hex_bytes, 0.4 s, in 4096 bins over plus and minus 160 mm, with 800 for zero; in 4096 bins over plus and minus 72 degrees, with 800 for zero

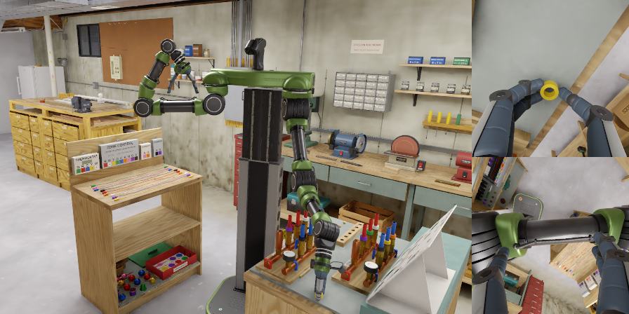R -278 180 1945, 0 100 0, -100 0 -3, 126, tips 0 -75 146, 12 74 147, -12 74 147. L 336 844 1162, 0 100 1, -31 1 -95, 22, tips 0 20 145, 12 -18 146, -12 -18 146. Base. Camera 1733, 1 27 96, 100 -3 0

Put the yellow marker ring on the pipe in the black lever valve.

8008008008008008000008008008008008008008008008007F27BA6A8800800800F728007B27EB8008397F180083A7F1800800800
